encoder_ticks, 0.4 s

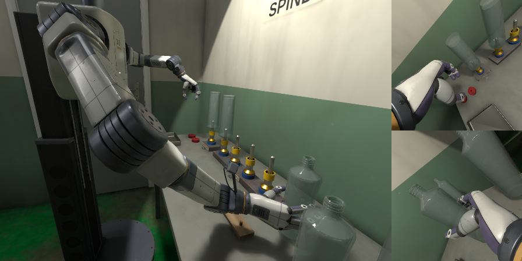R joints 43 45 -91 69 130 64 50, 657 -385 850, 96 29 0, 29 -96 0, 85, tips 15 -3 125, 21 96 127, 4 99 125, -12 96 121, -27 93 108. L joints 84 89 -89 134 58 -62 53, 440 340 1033, 0 0 -100, -100 0 0, 44, tips 16 -17 124, 24 -76 125, 6 -77 125, -10 -40 66, -21 -39 59. Torso joints 750. Base. Camera 304 -748 1166, 15 94 -30, 99 -15 4
2532,2563,1009,2832,3523,2779,2614,85,15,-3,125,21,96,127,4,99,125,-12,96,121,-27,93,108,3008,3064,1035,3570,2708,1347,2646,44,16,-17,124,24,-76,125,6,-77,125,-10,-40,66,-21,-39,59,750,0,0,2048

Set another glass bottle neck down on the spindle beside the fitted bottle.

2534,2557,1011,2823,3524,2774,2613,80,15,2,124,21,103,125,4,91,125,-13,86,121,-27,86,109,3008,3064,1035,3570,2709,1347,2646,44,15,-17,124,24,-76,125,6,-77,125,-10,-40,66,-21,-39,60,750,0,0,2048
